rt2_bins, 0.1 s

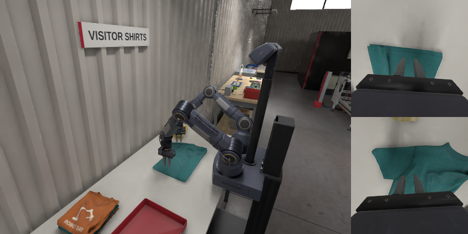R 549 -146 78, -4 -2 -100, -88 -47 5, 23. L 470 186 78, -5 0 -100, 100 0 -5, 22. Base. Camera -66 1118 889, 43 -82 -39, -88 -48 4

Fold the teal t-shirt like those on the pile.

0 136 127 131 128 128 128 203 135 128 131 128 125 128 203 128 128 128
